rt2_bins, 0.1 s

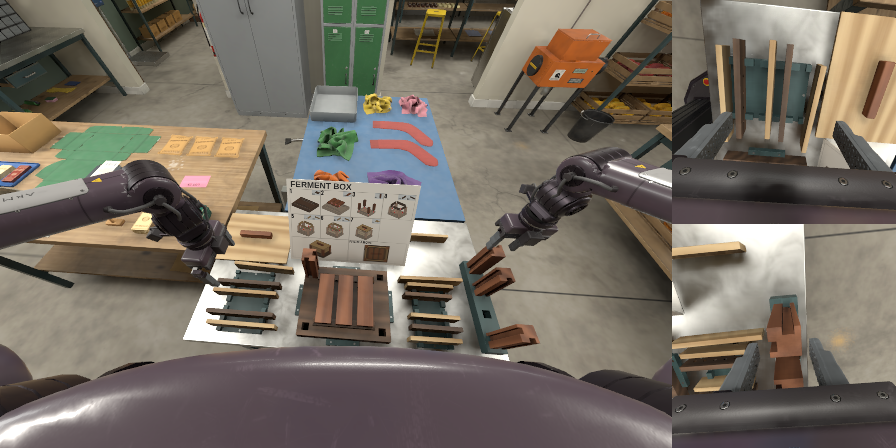R 443 -477 200, 0 0 -100, -7 -100 0, 54. L 390 307 207, 0 0 -100, 100 -7 0, 110. Base. Head 0 55. Camera 128 -1 765, 57 0 -82, 0 -100 0

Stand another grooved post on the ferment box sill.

0 128 128 122 128 128 128 130 128 128 128 128 128 128 0 128 128 128 128 128
